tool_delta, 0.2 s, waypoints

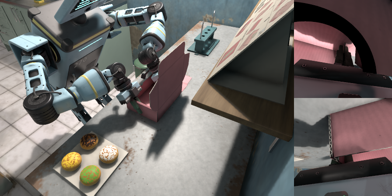R -50 628 607, 48 81 -33, 56 0 83, 8. L 104 639 775, 56 80 -21, 36 -1 93, 2. Camera 657, -2 67 74, 100 3 0

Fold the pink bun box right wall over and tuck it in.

R507497515500501500499 L508501513501498500498
